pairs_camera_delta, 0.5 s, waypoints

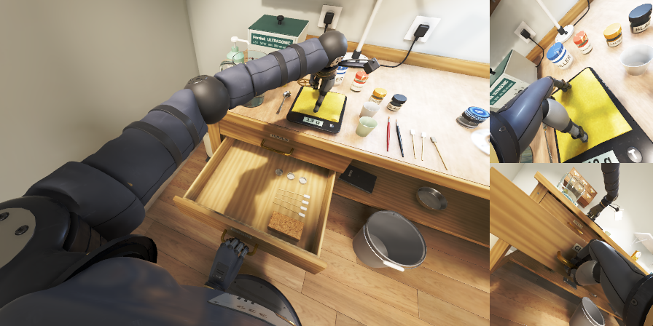R -37 258 623, 29 -8 95, 28 -95 -16, 0, tips 15 47 122, 21 52 126, 4 46 123, -12 47 120, -28 58 109. L 255 -218 658, 1 60 80, -42 73 -54, 96, tips 15 12 123, 23 -106 124, 6 -106 125, -10 -40 66, -21 -39 60. Camera 672, 0 -61 -79

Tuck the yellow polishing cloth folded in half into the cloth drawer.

R: position x=-1 y=+1 z=-1 rotation rx=+0.1 ry=+0.0 rz=+0.0 thumb thumb_x=+4 thumb_y=+21 thumb_z=-11 index index_x=-3 index_y=-21 index_z=-9 middle middle_x=+1 middle_y=-5 middle_z=-2 ring ring_x=+0 ring_y=+0 ring_z=+0 little little_x=+1 little_y=-3 little_z=-1 | L: position x=+0 y=+3 z=+3 thumb thumb_x=+0 thumb_y=+0 thumb_z=+0 index index_x=+0 index_y=+0 index_z=+0 middle middle_x=+0 middle_y=+0 middle_z=+0 ring ring_x=+0 ring_y=+0 ring_z=+0 little little_x=+0 little_y=+0 little_z=+0
